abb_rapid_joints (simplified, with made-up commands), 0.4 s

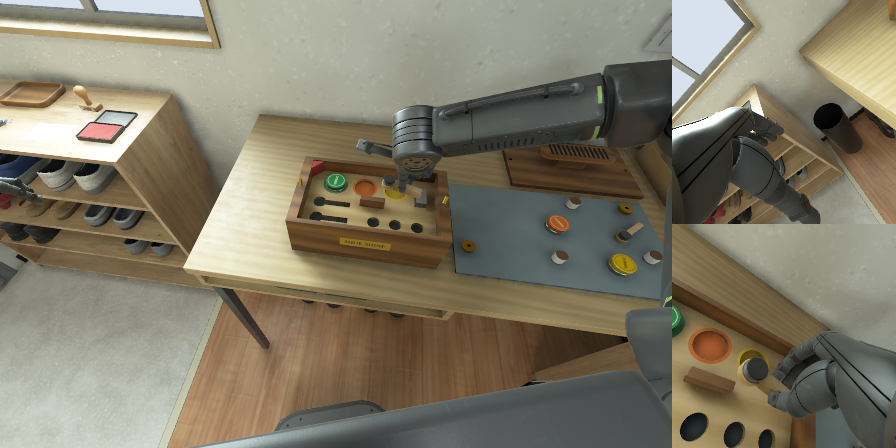R joints 105 43 -122 112 59 -75 111, 523 -211 1042, -6 3 -100, 82 -57 -7, 9, tips 12 29 104, 20 50 105, 5 50 105, -9 35 47, -18 35 43. L joints 123 86 -130 93 99 -47 -13, 500 480 1091, 0 0 -100, -97 26 0, 81, tips 13 10 103, 18 -89 104, 3 -90 105, -11 -90 102, -24 -88 86. Torso joints 835. Base. Head -9 54. Camera 126 -10 1495, 57 -9 -81, -15 -99 0
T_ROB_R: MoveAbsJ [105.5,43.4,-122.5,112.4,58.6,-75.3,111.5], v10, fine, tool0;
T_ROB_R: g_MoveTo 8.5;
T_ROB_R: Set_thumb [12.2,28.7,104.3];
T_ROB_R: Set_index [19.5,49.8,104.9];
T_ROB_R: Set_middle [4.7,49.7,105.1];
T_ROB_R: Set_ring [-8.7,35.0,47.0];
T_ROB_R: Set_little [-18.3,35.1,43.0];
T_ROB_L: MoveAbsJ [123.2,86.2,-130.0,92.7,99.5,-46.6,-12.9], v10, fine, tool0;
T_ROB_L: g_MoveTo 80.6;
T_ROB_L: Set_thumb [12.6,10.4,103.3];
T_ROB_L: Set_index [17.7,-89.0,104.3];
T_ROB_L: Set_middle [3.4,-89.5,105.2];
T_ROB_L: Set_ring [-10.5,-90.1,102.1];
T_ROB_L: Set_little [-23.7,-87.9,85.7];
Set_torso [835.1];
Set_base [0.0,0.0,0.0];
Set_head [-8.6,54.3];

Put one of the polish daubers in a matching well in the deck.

T_ROB_R: MoveAbsJ [102.5,26.3,-122.0,107.9,58.4,-70.9,113.2], v300, fine, tool0;
T_ROB_R: g_MoveTo 0.0;
T_ROB_R: Set_thumb [12.8,40.6,100.4];
T_ROB_R: Set_index [18.7,43.6,103.2];
T_ROB_R: Set_middle [4.5,43.6,102.4];
T_ROB_R: Set_ring [-8.9,35.2,46.7];
T_ROB_R: Set_little [-18.0,35.1,43.1];
T_ROB_L: MoveAbsJ [123.3,86.3,-129.9,92.7,99.4,-46.7,-12.9], v10, fine, tool0;
Set_base [0.1,0.0,0.0];
Set_head [-8.5,54.3];
